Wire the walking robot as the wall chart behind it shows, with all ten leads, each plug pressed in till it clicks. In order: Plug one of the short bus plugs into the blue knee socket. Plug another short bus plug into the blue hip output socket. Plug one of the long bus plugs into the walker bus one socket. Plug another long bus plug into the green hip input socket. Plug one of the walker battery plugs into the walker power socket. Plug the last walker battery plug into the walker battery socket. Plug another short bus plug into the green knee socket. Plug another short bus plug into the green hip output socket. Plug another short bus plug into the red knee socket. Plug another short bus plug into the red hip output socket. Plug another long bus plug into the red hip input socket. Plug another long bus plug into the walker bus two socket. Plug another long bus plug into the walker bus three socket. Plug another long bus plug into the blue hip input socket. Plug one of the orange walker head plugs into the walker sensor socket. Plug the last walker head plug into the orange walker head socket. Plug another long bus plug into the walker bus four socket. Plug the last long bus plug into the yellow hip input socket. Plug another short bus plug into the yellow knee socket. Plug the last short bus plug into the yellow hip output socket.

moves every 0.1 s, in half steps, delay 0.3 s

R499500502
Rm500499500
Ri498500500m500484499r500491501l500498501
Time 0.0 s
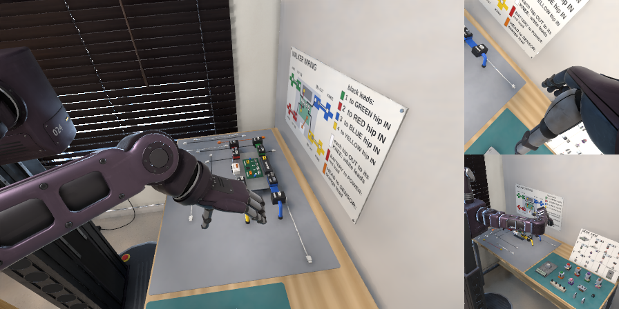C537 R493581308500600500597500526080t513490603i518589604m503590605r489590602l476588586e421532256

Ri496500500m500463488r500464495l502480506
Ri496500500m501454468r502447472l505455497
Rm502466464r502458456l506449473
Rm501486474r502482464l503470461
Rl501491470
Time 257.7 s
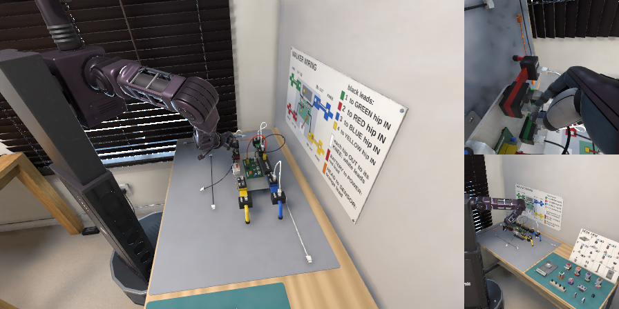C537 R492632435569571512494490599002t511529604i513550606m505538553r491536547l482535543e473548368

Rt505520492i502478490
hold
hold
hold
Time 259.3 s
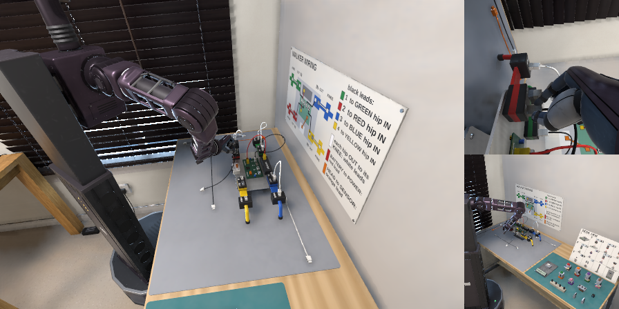C537 R492634434569570519507468595000t510531604i515550606m505538553r491536547l482535543e472554368

Rt499499500i501501500
Rt499498500i501503500
Rt500496500i501504500
Rt502494500i500504499m500499504r500499503l501498502
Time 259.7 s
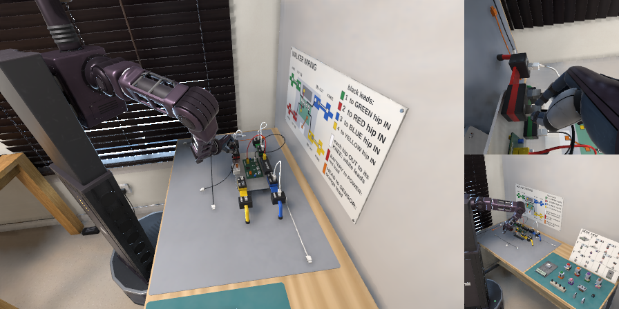C537 R492633434569570518507469595002t510529604i513551606m505538553r491536547l482535543e473553368

Rt502496500i499502499m500500505l500499502
Rt502498501m500500505r500499506l500498505
Ri499500500m500500505r500499503l500499503
Rm500500502
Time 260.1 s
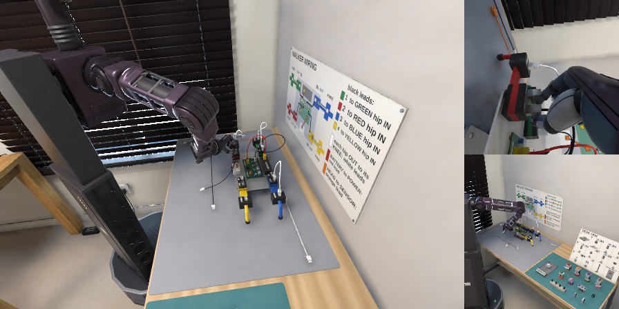C537 R492633434569570518507469595007t510526604i514555606m505537554r491536547l482535543e473553368

Rt501500500m500500502r500500502l501500501
Rm500500502
Rl500500501
Rr500500502l500500501
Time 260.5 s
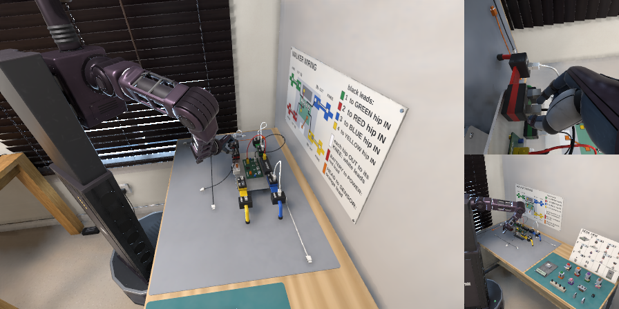C537 R492633434569570518507468595010t512524605i513556605m505537560r491534553l482533548e473553368

R496496501m500500501l500500501
R494492500l501500501
R487486499
R479478499499498504500
R474476503497496511500t500498500i500501500l500500501
R473480509495494520500
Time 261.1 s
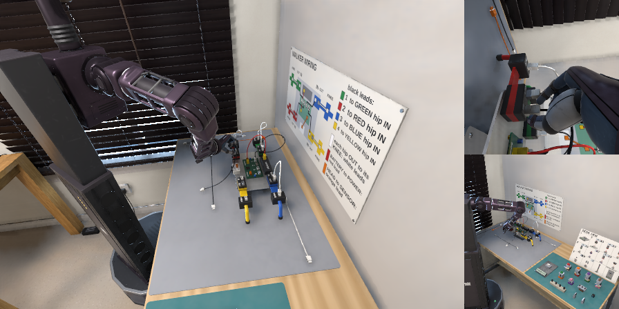C537 R491632434569570518507468595009t513524605i513555605m505537562r491534555l482533549e473552368

R475486515493492527500
R476492519490490534500
R479494520489488538500
R481496522489488538500
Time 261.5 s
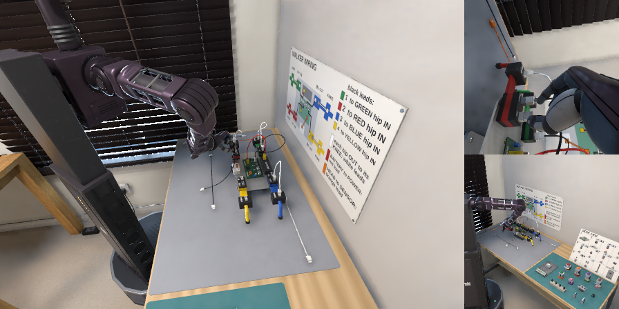C537 R487629434563575518507471595011t512522605i513556605m505537562r491534555l482533550e473547367

R479498520491488538500
R477506514491488538500
R477516506489490538500
R477528498489490538500
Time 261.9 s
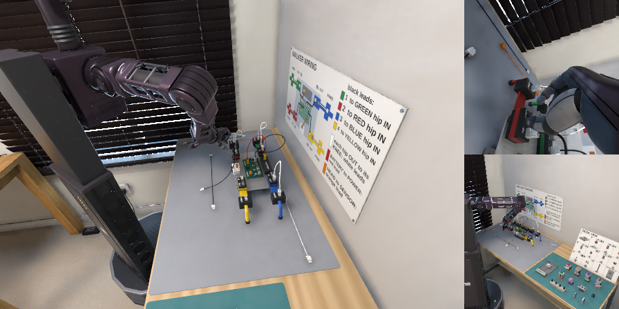C537 R482628438542589517506479598012t512522605i513556605m505537562r491534555l482533550e473541367

R477530492492490533500
R482526488494492524500
R487520489494494516500
R489518490495496514500
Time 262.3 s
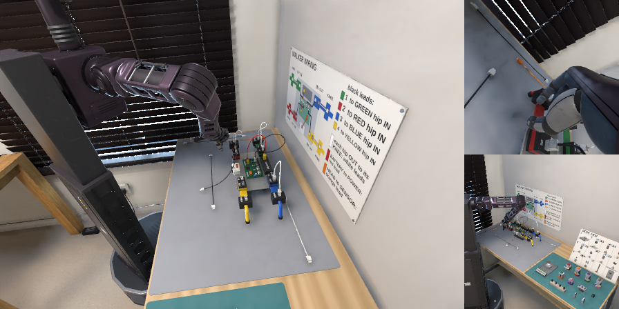C537 R476632439512599512502488599012t512522605i513556605m505537562r491534555l482533550e474541368

R487516491495496514500
R489516490495496514500
R490512486497496511500e497508497
R491510484498498509500
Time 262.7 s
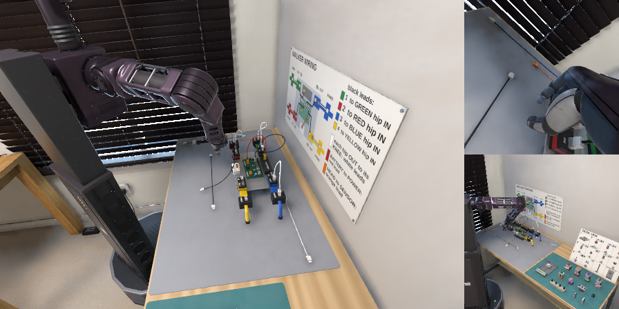C537 R473637436500600508500492600012t512522605i513556605m505537562r491534555l482533550e474543368

R491506484500498508500
R490508480498498507500
R493508481498498507500
R491508482498498507500
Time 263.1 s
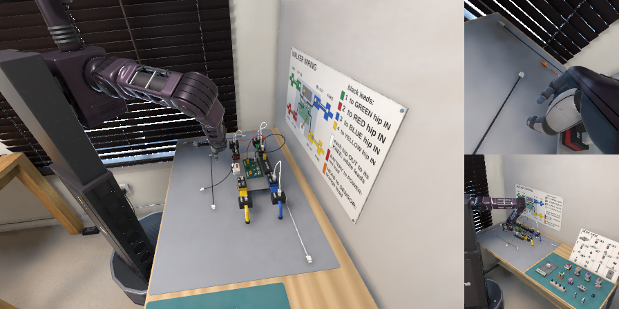C537 R471639433493600506498494600012t512522605i513556605m505537562r491534555l482533550e473544367

R489508476498498509500
R483512444497496513500
R477514413495494520500
R471518398494494522500
